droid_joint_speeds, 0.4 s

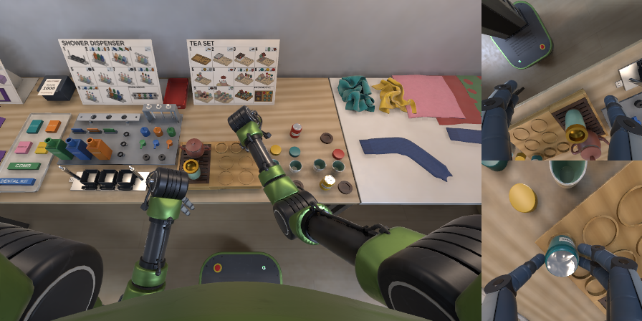R joints -24 22 73 -34 -74 -119, 617 -45 885, 0 0 -100, -84 54 0, 48, tips 0 -33 145, 12 32 146, -12 31 146. L joints -13 -22 136 -37 -95 -122, 341 232 966, 0 0 -100, 57 82 0, 126, tips 0 75 145, 12 -74 146, -12 -74 146. Torso joints 707. Base. Head 0 62. Camera 98 1 1694, 47 0 -88, 0 -100 0

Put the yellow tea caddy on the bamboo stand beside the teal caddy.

[0.00, 0.00, 0.03, 0.00, -0.02, -0.02, 0.55, 0.000, 0.000, 0.000, 0.000, 0.000, 0.000, 0.000, 0.002, 0.000, 0.00, 0.00, 0.00, 0.00, 0.00, 0.00, 0.00, 0.000, 0.000, 0.000, 0.000, 0.000, 0.000, 0.000, 0.000, 0.000, 0.000, 0.000, 0.000, 0.000, 0.00, 0.00]
